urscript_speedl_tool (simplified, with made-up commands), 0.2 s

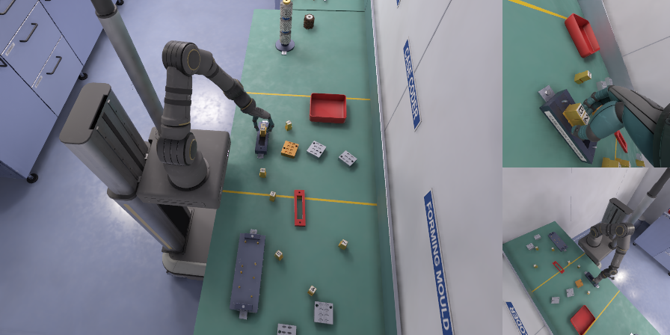R -19 1094 788, -2 96 -28, 99 -1 -10, 28, tips 13 19 105, 20 59 105, 5 59 105. Base. Camera 1142, -5 87 49, 100 6 0

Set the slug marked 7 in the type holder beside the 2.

speedl(in_tool([-0.033, 0.012, -0.085, 0.02, 0.04, 0.04]), a=5)
rq_move(145)
set_thumb([-0.003, -0.007, 0.000])
set_index([0.000, 0.013, 0.000])
set_middle([0.000, 0.010, 0.000])
set_base([0.000, 0.000, 0.00])
